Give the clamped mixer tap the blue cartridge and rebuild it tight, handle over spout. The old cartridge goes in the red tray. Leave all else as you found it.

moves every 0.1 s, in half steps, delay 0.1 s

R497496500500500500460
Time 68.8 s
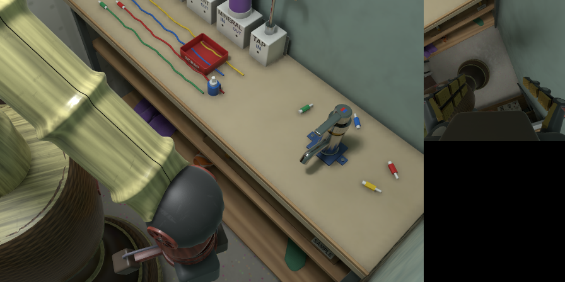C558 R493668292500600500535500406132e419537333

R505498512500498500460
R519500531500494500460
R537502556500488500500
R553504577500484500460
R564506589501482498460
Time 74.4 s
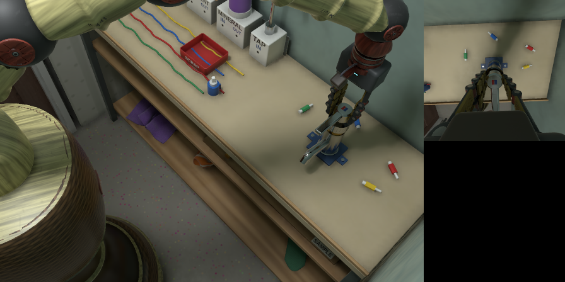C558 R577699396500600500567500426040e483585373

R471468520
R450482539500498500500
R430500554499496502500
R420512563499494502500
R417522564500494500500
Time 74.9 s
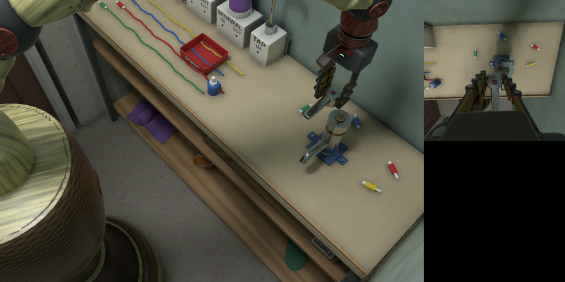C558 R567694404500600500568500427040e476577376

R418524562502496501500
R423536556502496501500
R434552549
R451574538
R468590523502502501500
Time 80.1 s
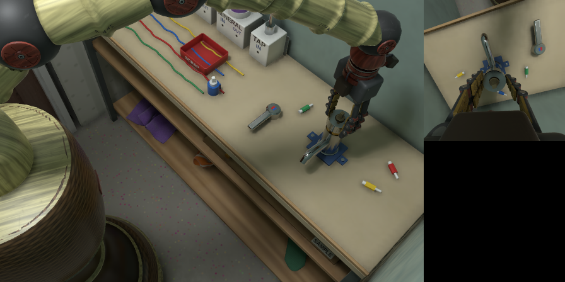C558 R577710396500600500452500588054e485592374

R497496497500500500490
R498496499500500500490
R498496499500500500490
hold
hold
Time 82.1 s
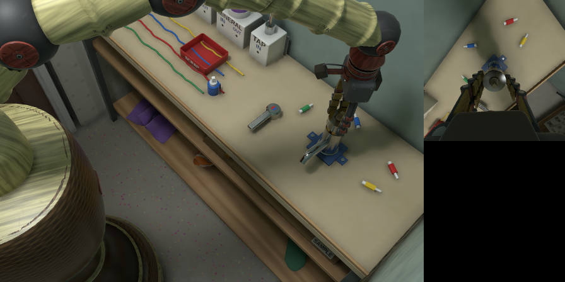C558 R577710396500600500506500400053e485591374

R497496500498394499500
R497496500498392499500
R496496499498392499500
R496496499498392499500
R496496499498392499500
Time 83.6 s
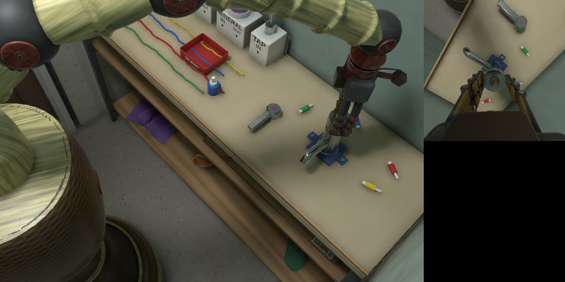C558 R577709396500600500508500600053e485591374

R497498497500492500500
R498496499501506498500
R498496499501546498500
R498496499500588500500
R497498500500606500500
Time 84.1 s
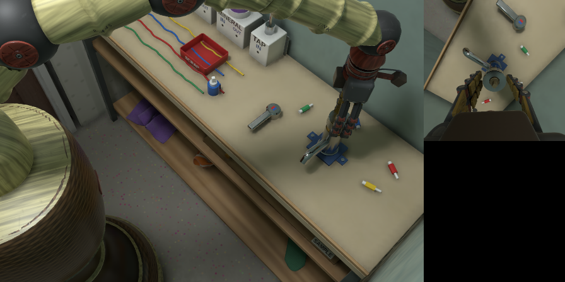C558 R577709396500600500524500597063e485591374

R497496500500608500500
R497496497500608500500
R498496499501608498500
R498496499501608498500
R498496499502608501500
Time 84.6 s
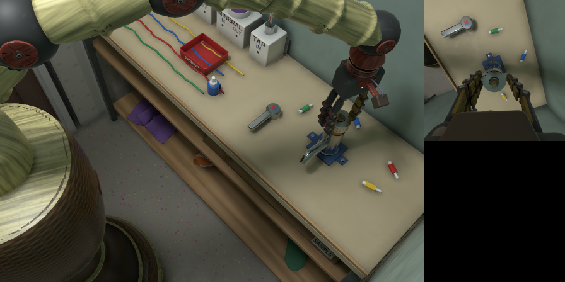C558 R577710396500600500596500529063e485591374

R498496499502610501500
R497498497500610500500
R497496497500608500500
R496496499500608500500
R498496499500608500500
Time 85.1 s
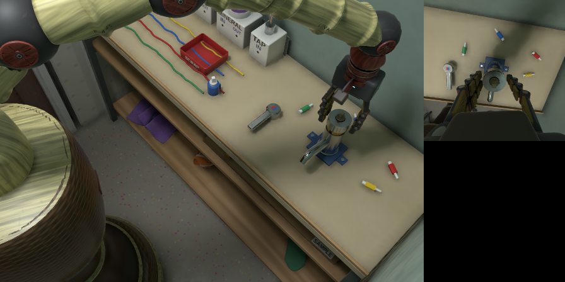C558 R577710396500600500573500432063e485591374

R498496499500608500500
R498496499500608500500
R497496500501608498500
R496496499501608498500
R497496497500608500460
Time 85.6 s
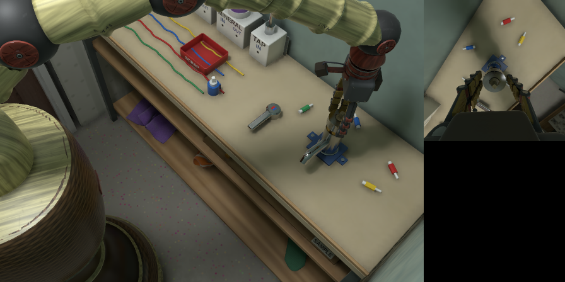C558 R577710396500600500479500402063e485591374

R498496499502608501460
R498498499503602500460
R498496499500566500500
R496496499500528500500
R497496500500508500460
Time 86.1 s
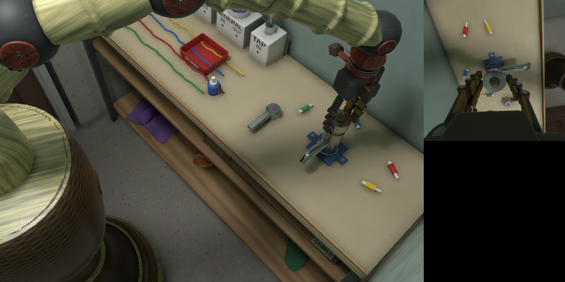C558 R577710396500600500415500448059e485592374

R498496499500494500460
R498496499500454500490
R498496499500414500490
R498496499500394500490
R498496499500390500500
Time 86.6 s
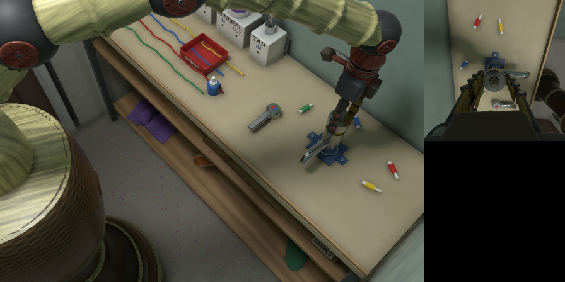C558 R577710396500600500443500418053e485592374

R498496499500392500500
R498496499500392500500
R498496499500392500500
R498496499500392500500
R498496499500392500500
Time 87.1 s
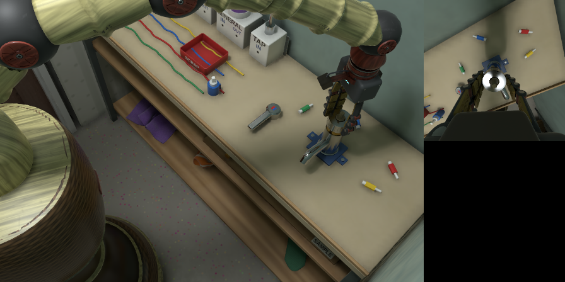C558 R577709396500600500542500409053e485592374

R498496499500390500500
R498496499500390500500
R498496499500392500500
R498496499500392500500
R498496499500392500500
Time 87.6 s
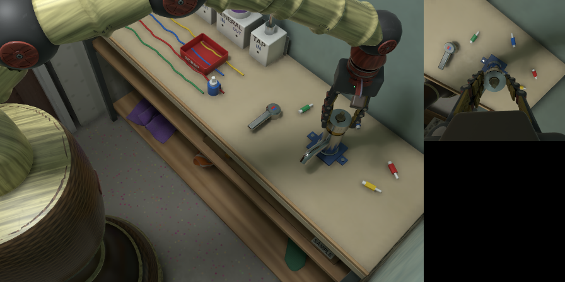C558 R577709396500600500599500490053e485592374

R498496499500392500500
R498496499500392500500
R498496499500392500500
R498496499500390500500
R498496499500390500500
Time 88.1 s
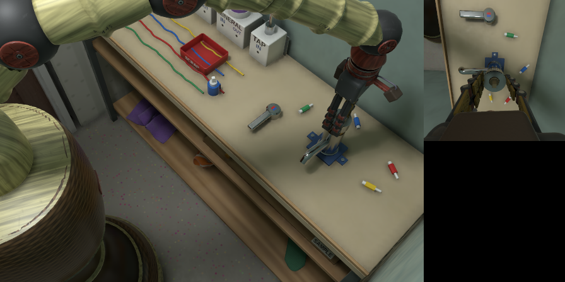C558 R577709396499600500560500580053e485592374

R498496499500398500510
R498496499500434500500
R498496499500472500500
R498496499500492500500
hold
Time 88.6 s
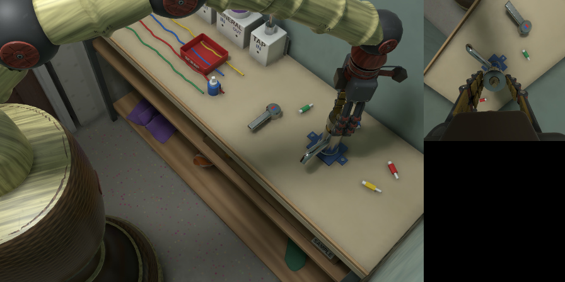C558 R577709396499600500501500600060e485592374

hold
hold
hold
R497498497501546498500
R497498497501592498500
R496496499500606500500
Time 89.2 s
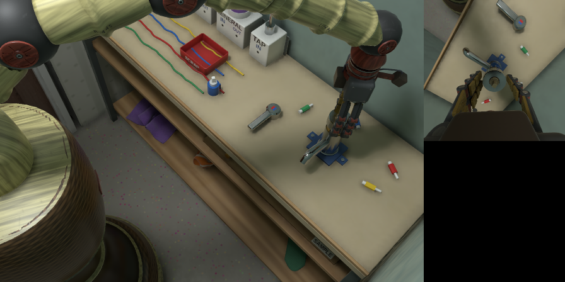C558 R577709396500600500525500597063e485591374

R497496500500608500500
R497498500500608500500
R497498497500608500500
R497496497500608500500
R498496499500608500500
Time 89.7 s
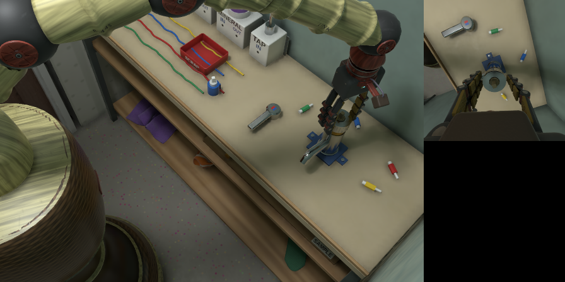C558 R577709396500600500596500529063e485591374

R498496499500610500500
R498496499500610500500
R498496499500608500500
R496496499500608500500
R496496499500608500500
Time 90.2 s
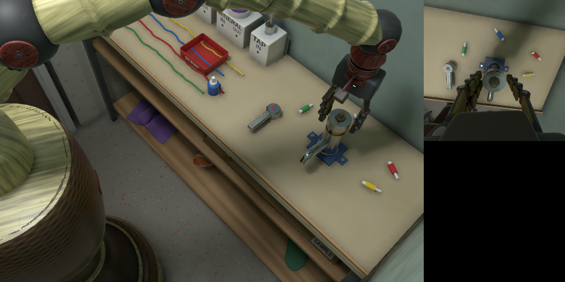C558 R577709396500600499573500432063e485592374

R498496499501608498500
R498496499501608498500
R497496497500608500500
R497496497502608501500
R498498499502608501460
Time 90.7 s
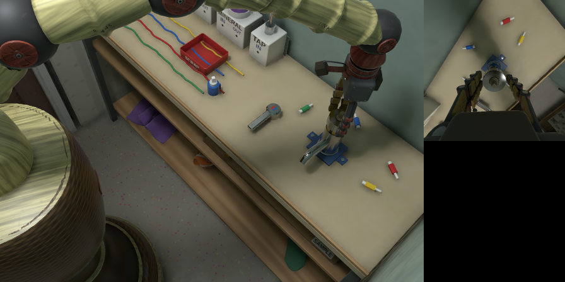C558 R577709396500600500479499402063e485591374

R498496499500608500460
R497496500500602500460
R497494500501566498500
R498496499501528498500
R498496499500508500460
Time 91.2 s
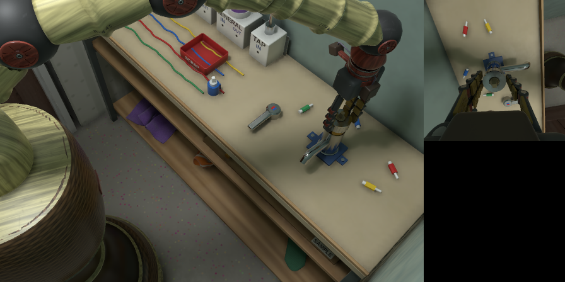C558 R577709396500600500415500448055e485591374

R498498499500494500460
R498498499500454500490
R498498499500414500490
R498498499500394500490
R498498499500390500500
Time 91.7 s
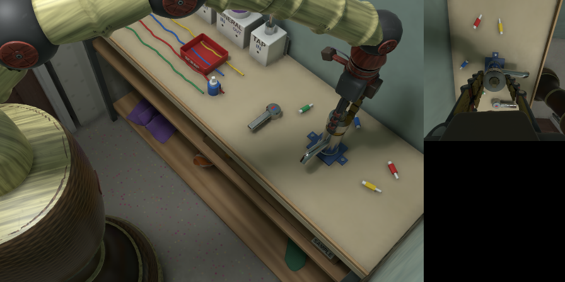C558 R577709396499600500443500418053e485592374

R498498499500392500500
R498498499500392500500
R498498499500392500500
R498498499500392500500
R498498499500392500500
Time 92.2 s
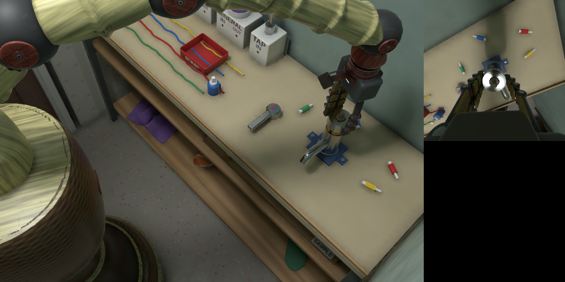C558 R577709396499600500542500409053e485592374

R498498499500390500500
R498498499500390500500
R498498499500392500500
R498498499500392500500
R498498499500392500500
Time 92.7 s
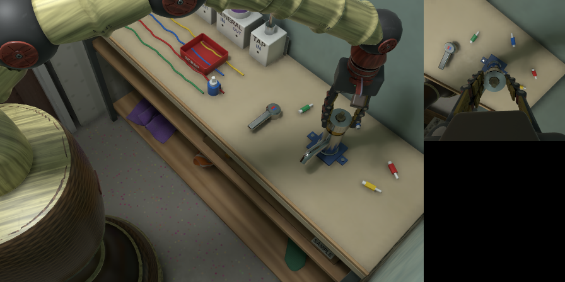C558 R577709396500600500599500490053e485592374

R497498497500392500500
R497498497500392500500
R497498497500390500500
R498498499500390500500
R498498499500392500500
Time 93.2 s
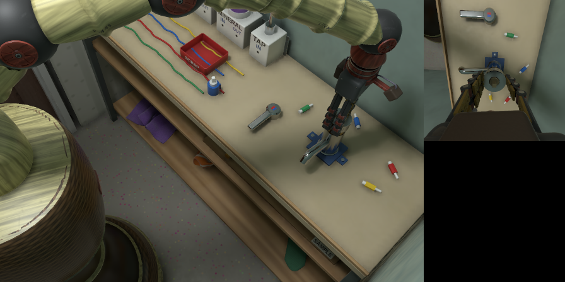C558 R577709396500600500559500581053e485591374

R498498499500400500510
R498498499500434500500
R498498499500470500500
hold
R498498499500506500500
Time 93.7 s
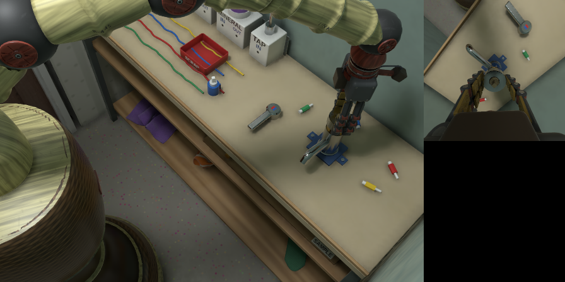C558 R577709396500600500501500600055e485591374

R497496497500546500500
R497494497500586500500
R496494499500604500500
R497496500500606500500
R498498499500606500500
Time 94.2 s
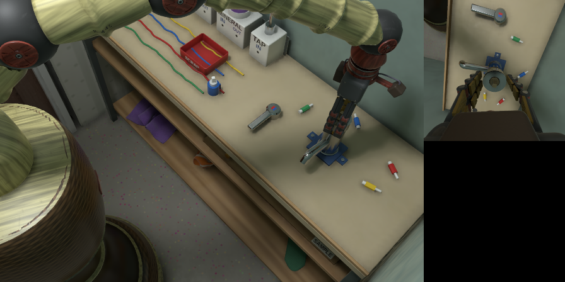C558 R577709396499600500560500580063e485591374

R498498499500606500500
R498496499498606499500
R498494499498606499500
R497496500501606498500
R497496497501606498500
